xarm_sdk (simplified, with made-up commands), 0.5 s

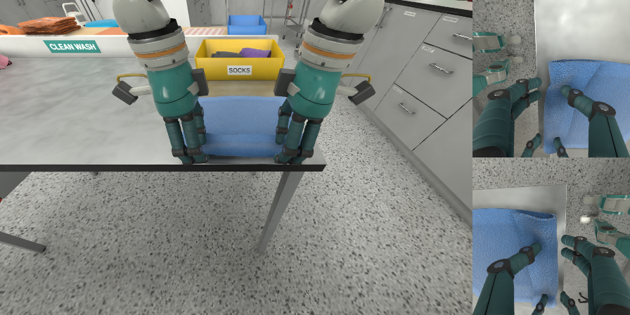R 409 -87 823, 3 10 -99, -100 0 -3, 30, tips 0 -24 146, 12 23 146, -12 23 147. L 409 69 822, 1 -11 -99, 100 0 1, 29, tips 0 23 145, 12 -23 146, -12 -23 146. Base. Head 0 48. Camera 187 0 1037, 67 0 -74, 0 -100 0
right.set_servo_cartesian([408.6, -87.1, 822.6, -178.2, 5.9, -89.7])
right.set_gripper_position(203)
right.move_thumb(0.0, -23.9, 145.6)
right.move_index(11.5, 23.4, 146.5)
right.move_middle(-11.5, 23.1, 146.9)
left.set_servo_cartesian([409.4, 69.1, 821.6, 179.3, 6.3, 90.1])
left.set_gripper_position(197)
left.move_thumb(0.0, 23.4, 145.1)
left.move_index(11.5, -22.8, 146.1)
left.move_middle(-11.5, -22.9, 146.1)
base.move(0.0, 0.0, 0.0)
head.move(0.0, 47.9)

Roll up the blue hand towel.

right.set_servo_cartesian([410.6, -87.0, 822.7, -175.8, 5.9, -89.4])
right.set_gripper_position(96)
right.move_thumb(0.0, -15.4, 145.6)
right.move_index(11.5, 15.3, 146.5)
right.move_middle(-11.5, 13.0, 146.9)
left.set_servo_cartesian([410.5, 69.1, 821.7, 177.4, 6.3, 89.9])
left.set_gripper_position(106)
left.move_thumb(0.0, 15.8, 145.4)
left.move_index(11.5, -15.4, 146.4)
left.move_middle(-11.5, -15.5, 146.5)
base.move(-0.2, 0.0, 0.0)
head.move(-0.1, 47.9)
